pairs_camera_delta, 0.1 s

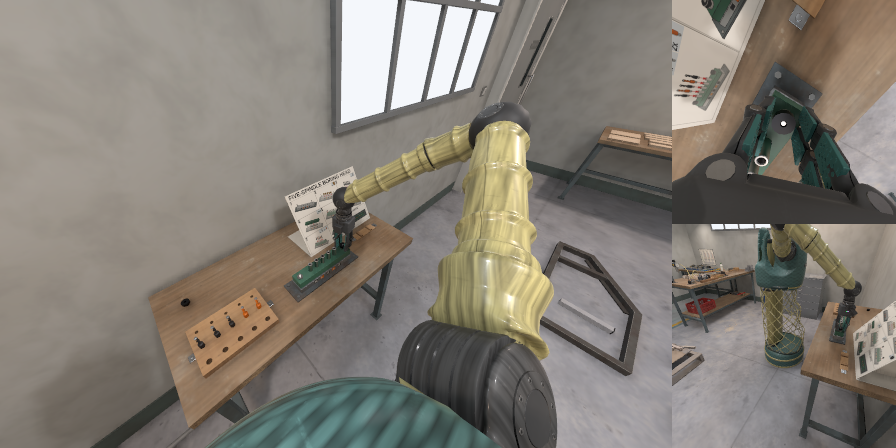R 31 84 979, 0 77 64, 85 34 -41, 34. Base. Camera 1608, 0 -77 -64

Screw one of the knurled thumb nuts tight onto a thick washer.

position x=+0 y=+1 z=+0 rotation rx=+0.0 ry=-20.2 rz=-16.3 | base forward=+0 left=+0 turn_left=+0.0
